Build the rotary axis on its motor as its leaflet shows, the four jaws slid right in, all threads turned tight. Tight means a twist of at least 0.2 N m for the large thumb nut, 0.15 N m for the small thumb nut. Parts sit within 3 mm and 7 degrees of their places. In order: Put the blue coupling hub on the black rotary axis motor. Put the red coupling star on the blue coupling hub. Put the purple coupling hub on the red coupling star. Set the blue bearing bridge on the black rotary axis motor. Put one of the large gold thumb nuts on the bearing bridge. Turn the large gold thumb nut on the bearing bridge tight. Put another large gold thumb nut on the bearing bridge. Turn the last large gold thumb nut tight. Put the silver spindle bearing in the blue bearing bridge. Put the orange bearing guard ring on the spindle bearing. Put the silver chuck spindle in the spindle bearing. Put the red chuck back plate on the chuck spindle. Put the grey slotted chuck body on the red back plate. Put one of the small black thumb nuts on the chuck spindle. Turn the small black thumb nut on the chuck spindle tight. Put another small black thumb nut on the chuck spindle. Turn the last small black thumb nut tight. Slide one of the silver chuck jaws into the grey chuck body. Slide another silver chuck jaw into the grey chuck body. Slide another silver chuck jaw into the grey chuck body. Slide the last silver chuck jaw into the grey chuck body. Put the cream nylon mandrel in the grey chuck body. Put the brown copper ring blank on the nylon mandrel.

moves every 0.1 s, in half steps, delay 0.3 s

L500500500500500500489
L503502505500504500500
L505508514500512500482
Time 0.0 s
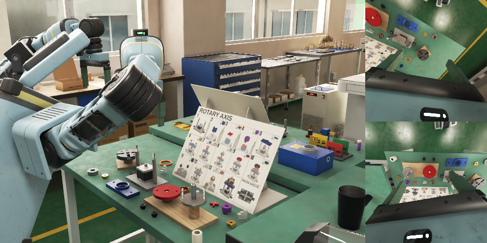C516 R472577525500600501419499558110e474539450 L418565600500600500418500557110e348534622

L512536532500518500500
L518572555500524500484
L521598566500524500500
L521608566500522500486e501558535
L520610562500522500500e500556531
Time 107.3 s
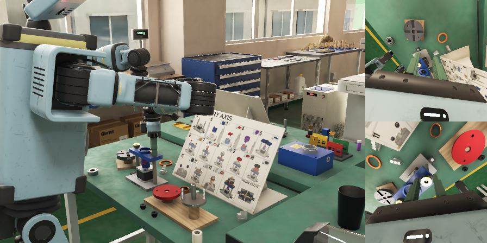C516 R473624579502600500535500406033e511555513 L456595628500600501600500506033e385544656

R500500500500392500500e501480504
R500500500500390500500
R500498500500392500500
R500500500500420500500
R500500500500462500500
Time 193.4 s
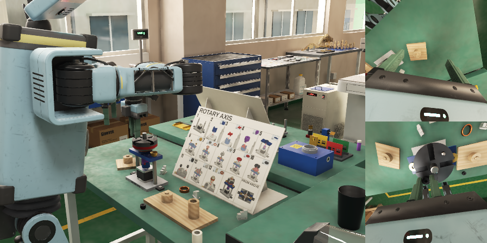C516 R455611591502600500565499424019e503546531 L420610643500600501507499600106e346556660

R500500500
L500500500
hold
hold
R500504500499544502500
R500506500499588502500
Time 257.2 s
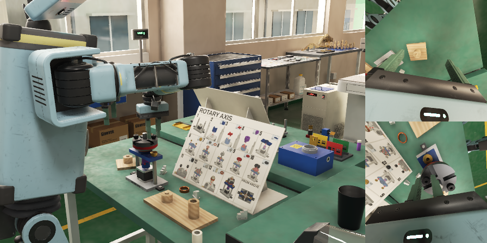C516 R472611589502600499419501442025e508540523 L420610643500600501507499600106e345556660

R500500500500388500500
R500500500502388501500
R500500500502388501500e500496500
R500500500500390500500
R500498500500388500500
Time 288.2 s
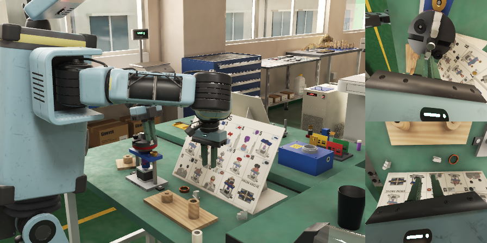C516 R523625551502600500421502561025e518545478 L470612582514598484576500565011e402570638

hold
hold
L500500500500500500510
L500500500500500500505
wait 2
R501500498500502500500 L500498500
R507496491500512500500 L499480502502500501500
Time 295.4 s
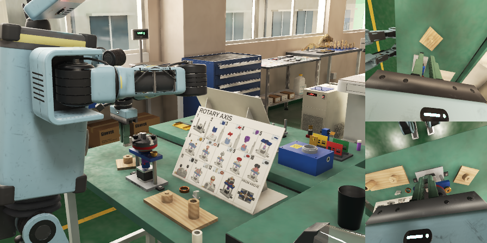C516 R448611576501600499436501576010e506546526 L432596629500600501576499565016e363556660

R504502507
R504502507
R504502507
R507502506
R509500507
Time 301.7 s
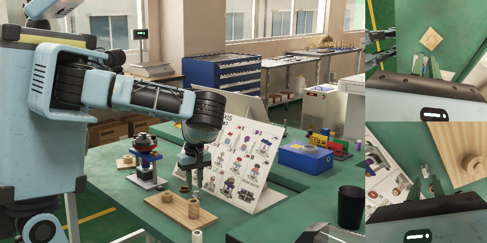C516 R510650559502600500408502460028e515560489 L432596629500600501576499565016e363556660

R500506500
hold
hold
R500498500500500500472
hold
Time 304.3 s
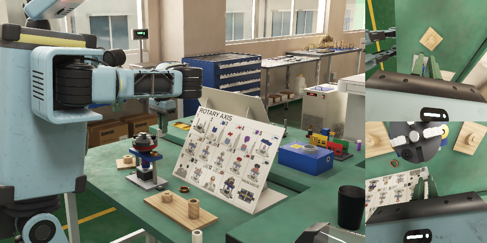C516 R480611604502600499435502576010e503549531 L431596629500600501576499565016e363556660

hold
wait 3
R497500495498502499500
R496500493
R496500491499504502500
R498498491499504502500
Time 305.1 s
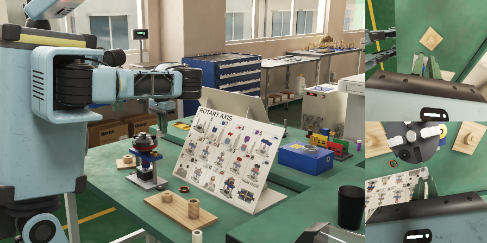C516 R480612605502600500435501576010e502549531 L432596629500600501576499565016e363556660

R498498493498504501500
R496498493
R493500494
R492500492
R490500491
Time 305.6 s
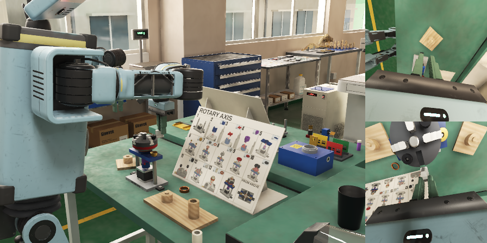C516 R479611603501600498438502578010e503549530 L432596629500600501576499565016e363556660

R488502490
R498498499500500500500
R498500499
R498500499
hold
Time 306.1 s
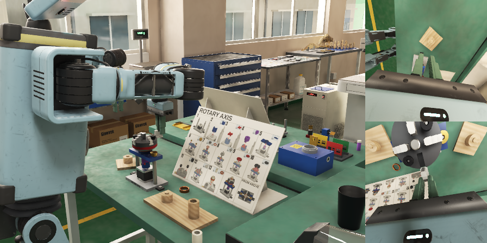C516 R478611602502600499438502579010e504549529 L432596629500600501576500565016e363556660

hold
hold
R498500499499500502500
R496502499
R495502496498500501500
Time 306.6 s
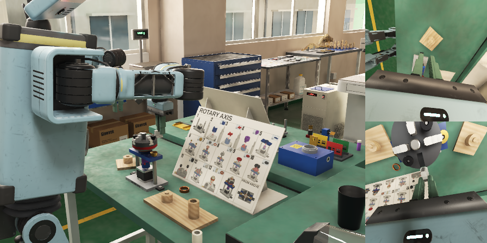C516 R478611602502600499438502579010e504549529 L432596629500600501576500565016e363556660

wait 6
R497500495
R495498496
hold
R492500498
R492500500
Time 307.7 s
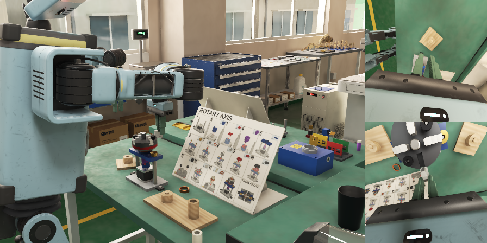C516 R478611602502600499439502579010e504550529 L432596629500600501576500565016e363556660

hold
R494502498
R494504498
R493504496
R495502495
R498502493
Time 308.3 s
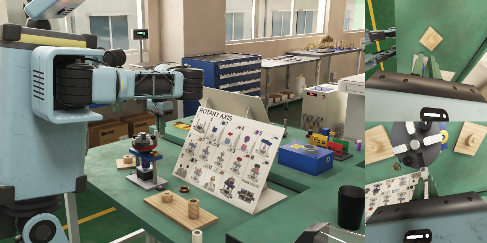C516 R478611602502600498438502579010e503550530 L432596629500600501576500565016e363556660

R498500491
R498500491
R498498493
R498496493
R495496495
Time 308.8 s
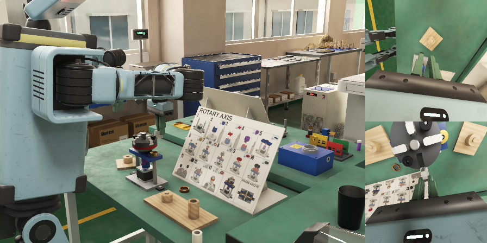C516 R479612601502600499439502579010e504550529 L432596629500600501576500565016e363556660

R494494498
R494498498
hold
R495500496
hold
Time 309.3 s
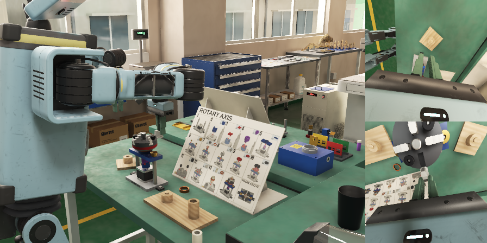C516 R479611601502600499438502579010e504550529 L432596629500600501576500565016e363556660

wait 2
R492498500
R489498501
R489498503
R489498501
R492498498
R495498495498500501500
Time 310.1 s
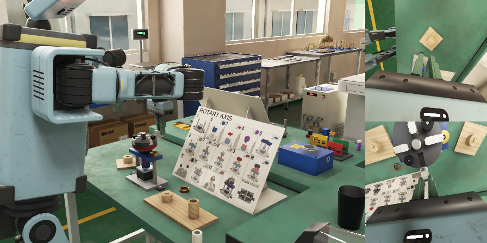C516 R478611601502600498438502579010e504549529 L432596629500600501576500565016e363556660

hold
hold
R495500496498500501500
hold
hold
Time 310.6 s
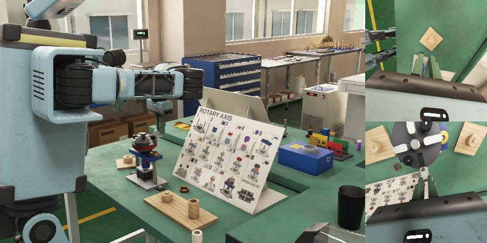C516 R478611602503600498439503579010e503549530 L432596629500600501576500565016e363556660

hold
R492502500
hold
R492504500
R492504500
R490504499
R492504498
R495506496
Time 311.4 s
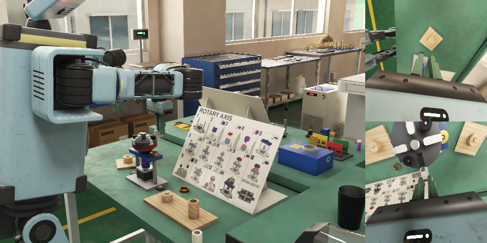C516 R478611602503600497438504579010e503550530 L432596629500600501576500565016e363556660

R495506495
R497500495
hold
R500498500
R498498499
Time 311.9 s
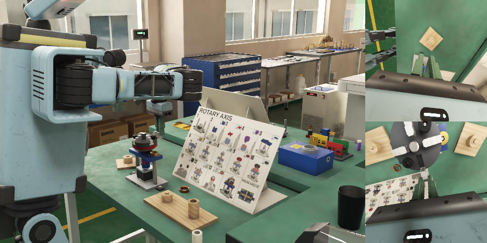C516 R478612602502600497438504579010e503550530 L432596629500600501576500565016e363556660

R496498499
R497498497
R495498496
R495498496
R497498497
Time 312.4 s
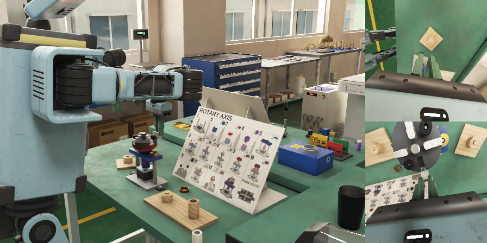C516 R477612601502600497438503579010e503550530 L432596629500600501576499565016e363556660

R497500497
R497500497
R497500497
R497500497
R497500497
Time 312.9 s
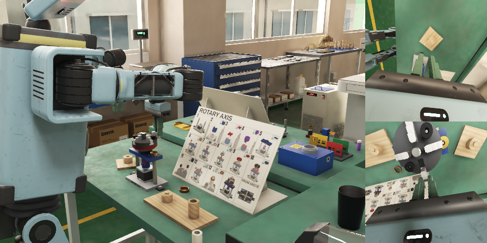C516 R476612600502600497438503579010e503550530 L432596629500600501576499565016e363556660

R495500496
R495500496
R495500496
R497498497
R497498497498500501500
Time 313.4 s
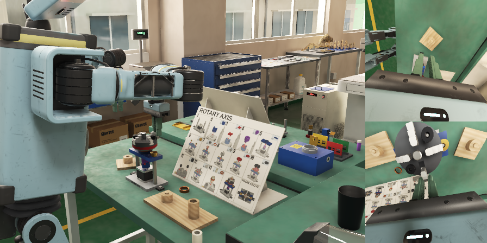C516 R475612599502600497438504579010e503550529 L432596629500600501576499565016e363556660

R497500497
R495498496
R493498496
R495500496
R495500496500498500500
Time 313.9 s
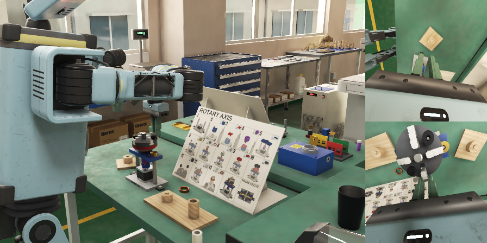C516 R474612599502600497438504579010e503551529 L432596629500600501576500565016e363556660

hold
R497500497500500500500
hold
R497500497
hold
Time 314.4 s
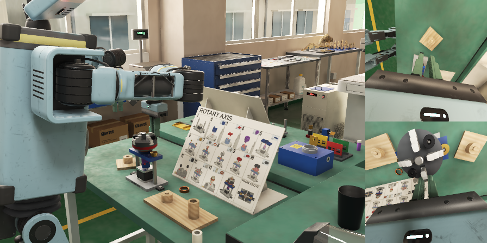C516 R473612598502600497438504578010e504551529 L432596629500600501576499565016e363556660

R497500497
hold
R497500497
R497500497
R497500497
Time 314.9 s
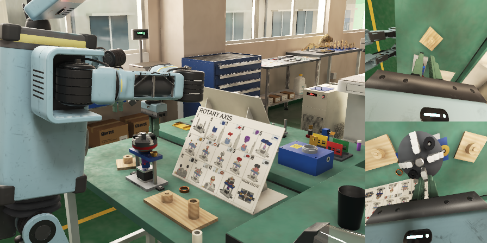C516 R473612597502600497438504578010e504551529 L432596629500600501576500565016e363556660

hold
R497500497502500501500
hold
R497500497
R495500496
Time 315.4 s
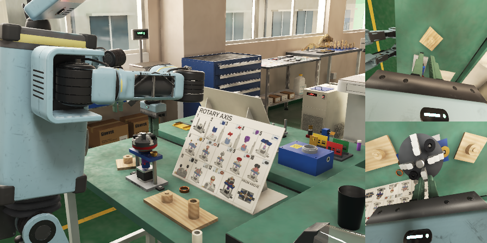C516 R472612597502600498438503578010e504551528 L432596629500600501576500565016e363556660

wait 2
R493500496
R495500496
R495500496500498500500
hold
R498500499
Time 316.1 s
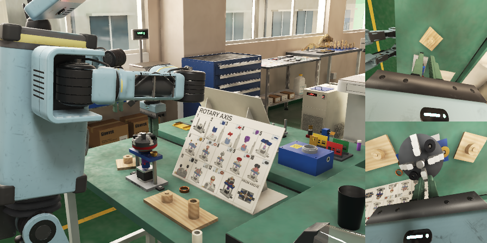C516 R472612597503600499438503578010e504551528 L432596629500600501576500565016e363556660

R500500500499502502500
hold
hold
hold
R498500499500500500510
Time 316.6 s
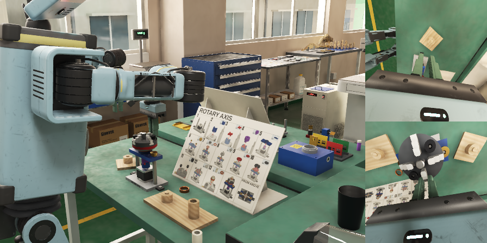C516 R472612597503600499438503578010e504551528 L432596629500600501576500565016e363556660

R498500499500500500505
hold
hold
R502496501
R504476501
R507458496500502500505
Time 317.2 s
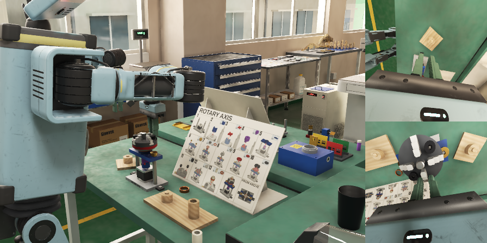C516 R472612597503600499438502578015e504551528 L431596629500600501576499565016e363556660

R517454461500520500500
R528466421500538500504
R537486396500540500500
R542506385500534500503e543498391
R541520383500530500500e536502384
